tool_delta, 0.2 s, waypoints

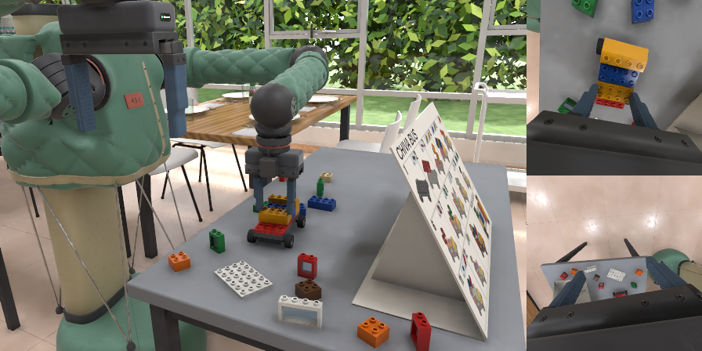R -148 89 449, 0 100 0, -95 0 33, 107. L 17 341 798, 0 100 0, 94 0 -33, 56. Base. Camera 1154, -1 32 95, 100 2 0

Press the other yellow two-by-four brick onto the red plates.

R500500500 L500500512500500500489 B500500500
